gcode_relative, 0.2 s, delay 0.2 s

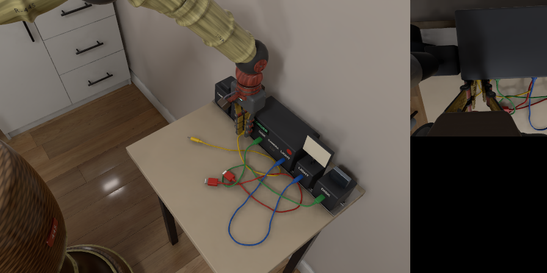R 687 322 53, 3 2 -100, 55 -84 0, 10. Camera 542 -319 828, 2 63 -78, 100 -5 -1

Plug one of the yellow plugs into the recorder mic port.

G91 G1 X-6.7 Y-3.4 Z-4.2 A-0.5 B0.5 C0.0 S0.0
